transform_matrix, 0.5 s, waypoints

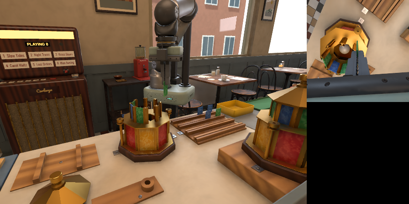R 525 253 248, 0 0 -100, -5 100 0, 2. Base. Camera 1059 485 362, -84 -45 -32, -46 89 -2
matrix: -0.999 -0.048 -0.005 0.525 -0.048 0.999 -0.001 0.253 0.005 -0.001 -1.000 0.248; gripper: 0.002
base: 0.000 0.000 0.000

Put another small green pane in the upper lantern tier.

matrix: -0.989 -0.145 -0.003 0.569 -0.145 0.989 0.004 0.247 0.002 0.004 -1.000 0.239; gripper: 0.000
